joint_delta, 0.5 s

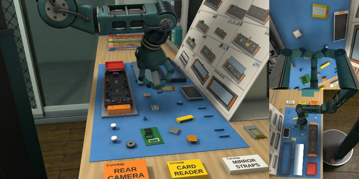R joints -32 14 76 27 -106 40, 383 249 53, 22 16 -96, 97 -17 19, 8, tips 0 -13 136, 9 5 134, -12 7 136. Torso joints 811. Base. Camera 594 -423 370, -37 83 -41, 92 40 -2

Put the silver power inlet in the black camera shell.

R410465563323453239492t500502499i500500500m503498498 B500500500
